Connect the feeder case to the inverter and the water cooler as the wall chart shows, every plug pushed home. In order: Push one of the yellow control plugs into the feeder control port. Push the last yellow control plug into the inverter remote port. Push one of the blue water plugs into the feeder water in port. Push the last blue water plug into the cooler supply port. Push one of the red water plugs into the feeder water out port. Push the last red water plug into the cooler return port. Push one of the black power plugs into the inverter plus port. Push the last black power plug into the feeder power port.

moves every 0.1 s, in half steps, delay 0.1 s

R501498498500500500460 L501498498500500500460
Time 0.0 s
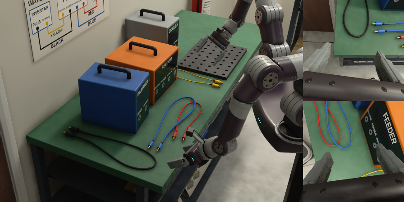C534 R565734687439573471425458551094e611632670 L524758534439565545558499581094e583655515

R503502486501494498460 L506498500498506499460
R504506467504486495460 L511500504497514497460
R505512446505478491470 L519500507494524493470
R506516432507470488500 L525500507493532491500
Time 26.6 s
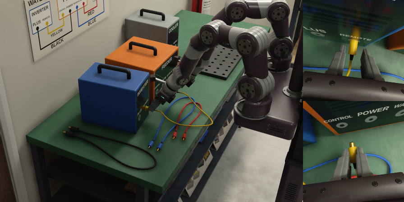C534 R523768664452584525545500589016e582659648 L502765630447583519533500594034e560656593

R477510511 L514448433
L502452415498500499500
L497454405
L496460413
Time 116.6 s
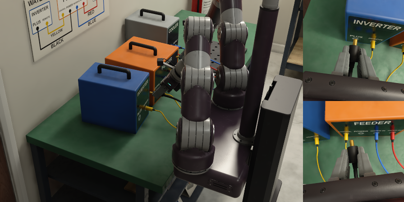C534 R536733672448584518533500595021e570629620 L505740605443579522537500593021e536640548

R493612508505514508500 L516594514501496503500
R493612508505514510500 L512590515501496503500
R492608510505514510500 L506584513
R482594513505512508500 L494572515502498501500
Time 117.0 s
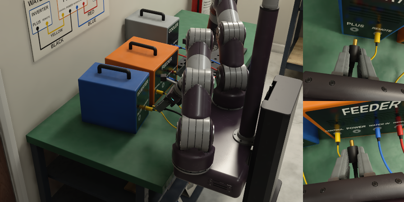C534 R534754674445580524540501592021e568646634 L507757609441578521534501594021e539656559

R474576514504508506500 L484558513
R468550512 L477540511
R472524511502502501500 L476522506
R483508504 L486506503
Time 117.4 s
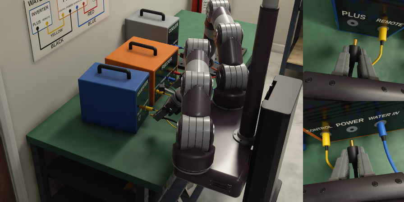C534 R528769678443577528545501590021e564657640 L503769612440578521533500594021e537664563

L496500499
hold
hold
hold
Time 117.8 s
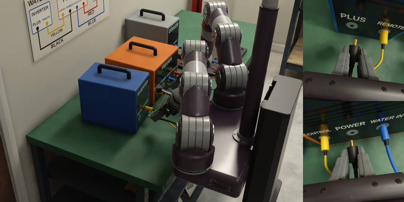C534 R528769678443577528545500589021e563658640 L503769612440577521534500594021e536665563

R499498497
L497498497
R498498495 L495498496
hold
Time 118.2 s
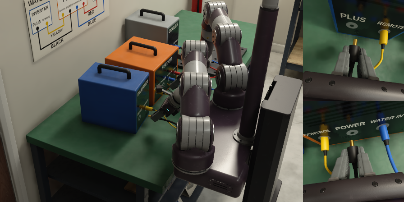C534 R527769678443577528545500589021e563658640 L502769612440577521534500594021e536665563

hold
L501498496
hold
R498498499
R494504504
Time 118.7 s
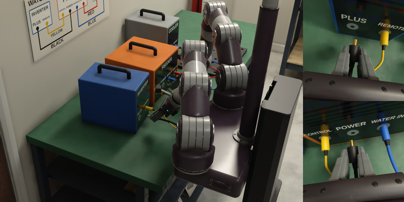C534 R527769678443577528545500589021e563658640 L502769612440577521534500594021e536665563

R488508508
R486512510
R488508510
R489504507
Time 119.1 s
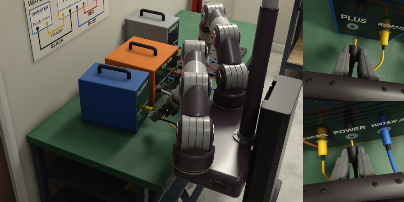C534 R524772681443577528545501589021e561661642 L502769612440578521534500594021e536665563

R490498505
R489496502
R489496502
hold
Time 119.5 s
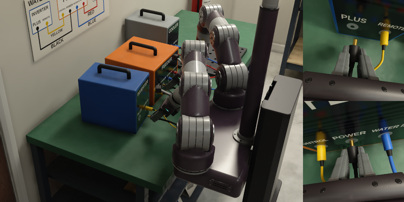C534 R522772682444578528545500589021e559661642 L502769612440577521534500594021e536665563

hold
R491496501
R485496505
R481496506
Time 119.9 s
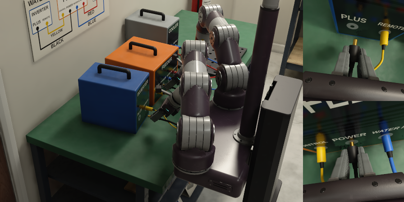C534 R521772682444578528545500589021e558662642 L502769612440577521534500594021e536664563

R478496507502500501500
R478496509
R475496510
hold
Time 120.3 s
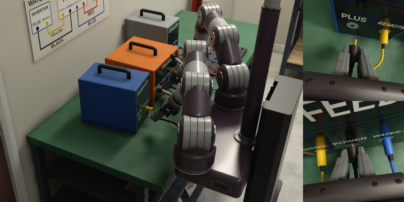C534 R520772683445579528546500589021e557662641 L503769612440577521534500594021e536665563

hold
R490496503
R496496499
R499496497
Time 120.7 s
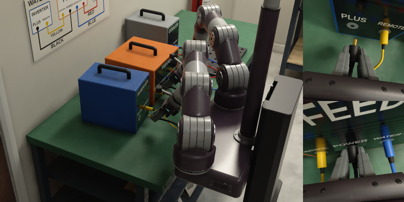C534 R519772683445578528545500589021e557662641 L502769612440577521534500594021e536664563

R501496496
R502496494
L501498496
hold
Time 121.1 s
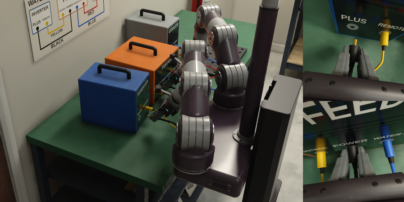C534 R519772683444578529545500589021e557662641 L502769612440578521533500594021e536664563

hold
L489502496501500498500
L474506495
L465510496
L467508496499500497500
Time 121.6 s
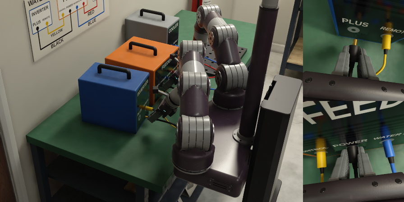C534 R519772683444578529545500589021e557662641 L497771612441578521533500594021e532665563

L477504498
L485498499
L489496500
L489496500
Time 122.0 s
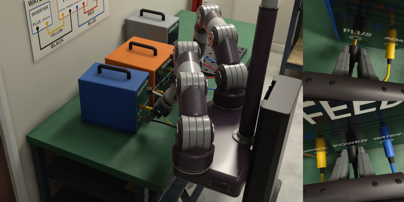C534 R519772683444578529545500589021e557662641 L493771612442579520534500594021e529666564

L492498499
L496498499502502501500
hold
hold
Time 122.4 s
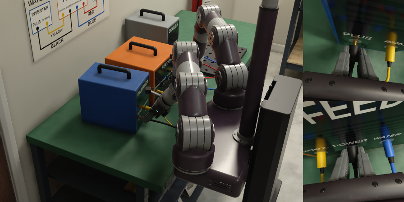C534 R519772683444578529545500589021e557662641 L492771613442579521534500594021e529666564

L493498502
L486498503
L482498504
L482498504
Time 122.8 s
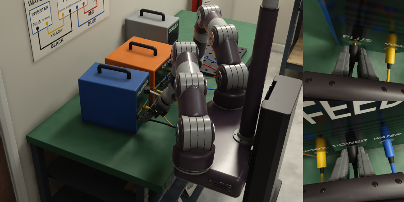C534 R519772683444578529545500589021e557662641 L491771613443579521534500594021e527666564

L479498505
L476498508
L476498508
hold
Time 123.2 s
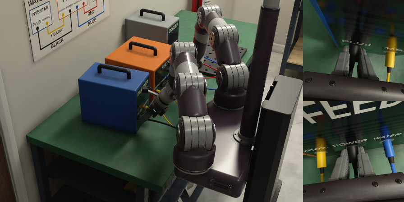C534 R519772683444577529545500589021e557662642 L489771614443580520534500594021e526667564

L491498501
L498498499
L503498497
L505496498
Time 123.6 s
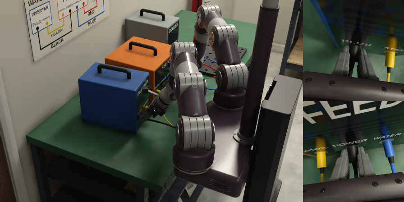C534 R519772683444578529545500589021e557662641 L489771614442579521534500594021e527667564

L506496496
hold
hold
R502496494500500500517 L506496496500500500517
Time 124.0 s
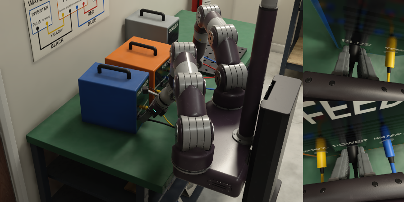C534 R519772683444578529545500589021e558662641 L489771614442579521534500594021e527667564

hold
L503498497
hold
R501496498 L501498498
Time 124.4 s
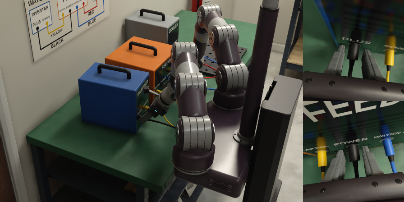C534 R520772683444578529545500589038e558662641 L490771614442579521534500594038e527667564

R511484493 L509486493
R526466486 L524470488
R540446479 L539452482500502500500
R548432473 L546444481500506500500
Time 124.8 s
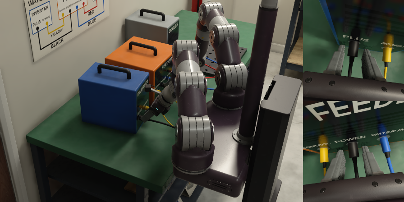C534 R524766681444578529545500589038e561656639 L494766612442579521535500594038e530661562

R551418472 L538448484501516498500
R546410472 L527458491499528497500
R536422477 L521462495499534497500
R525444484 L519464494499534497500
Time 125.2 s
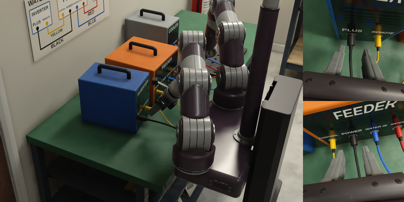C534 R533749676444577529546499589038e568641630 L501756610448579531550499586038e532651556

R514470490 L522466493497532497500
L521466495497534497500
L521466495499534497500
L520468492499532497500
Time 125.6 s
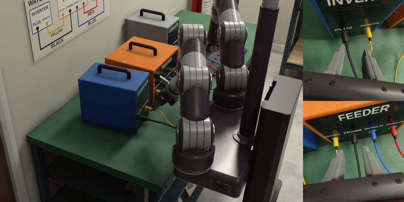C534 R535746675444578529545500589038e570638628 L506749610458581541570500571038e531643550

L517472494498526499500
Re500502500 L513480494498520499500e497478490
hold
L501496496
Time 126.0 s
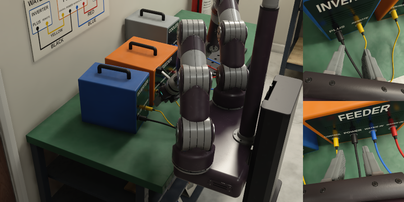C534 R535746675444578529545500589038e570638627 L508745609465582546580500560038e530638547

hold
L501498498
hold
hold
hold
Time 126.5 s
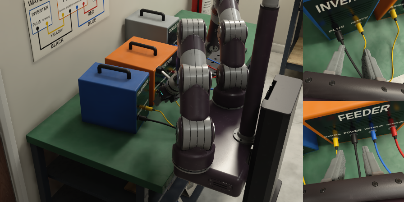C534 R535746675444578529545500589038e570638627 L508745609465582546580500561038e530638547

R503498499
hold
hold
hold
hold
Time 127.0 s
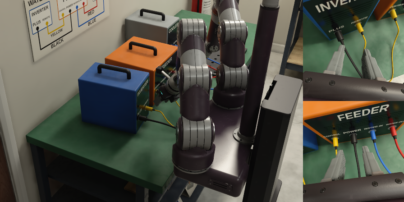C534 R535746675444578529545500589038e570638627 L508745609465582546580500561038e530638547

hold
hold
hold
hold
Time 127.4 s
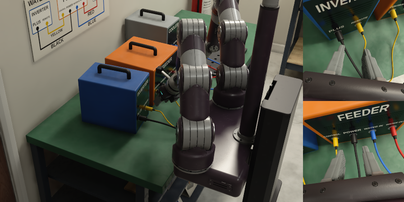C534 R535746675444578529545500589038e570638627 L508745609465582546580500561038e530638547

hold
hold
hold
hold
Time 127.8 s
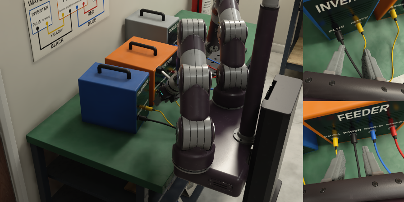C534 R535746675444578529545500589038e570638627 L508745609465582546580500561038e530638547

done
